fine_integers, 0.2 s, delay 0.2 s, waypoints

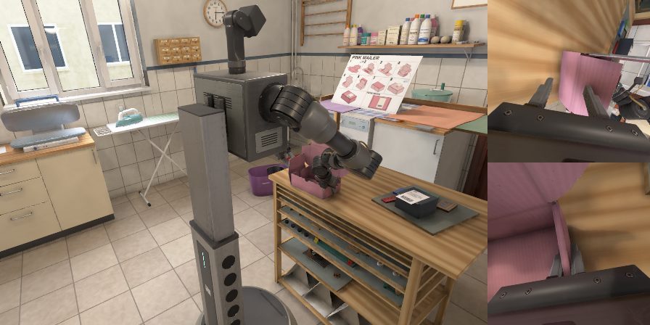R 536 -77 874, 54 3 -84, 6 -100 0, 9. L 521 195 934, 15 -73 -66, -6 -68 73, 59. Base. Camera -544 -895 1609, 51 76 -40, 82 -57 -6
53633,-7654,87382,-29954,-902,-8892,891,52117,19480,93438,23049,77,2034,5870,0,0,0

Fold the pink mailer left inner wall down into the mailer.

53610,-7494,86971,-29876,-979,-9073,0,53250,13648,92614,23948,39,2457,5668,-43,-1,3
